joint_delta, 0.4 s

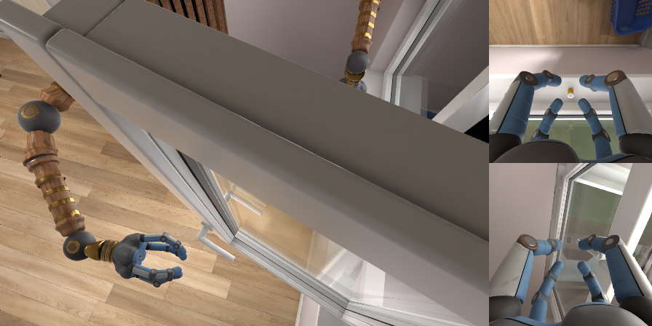R joints 66 90 -105 67 5 50 23, 877 -454 435, 61 78 -17, -60 59 55, 50, tips 0 -35 179, 35 0 179, 0 35 179, -35 0 179. L joints 72 95 -113 115 -103 67 -134, 585 446 170, 8 8 -99, -100 1 -8, 54, tips 0 37 179, 37 0 179, 0 -37 178, -37 0 179. Torso joints 596. Camera 1035 -262 1247, -38 14 -91, 48 87 -6

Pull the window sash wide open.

R576501505580502419499499t500500500i500500500m500500500r500500500 L497499500497501501499500i500500500m500500500r500500500
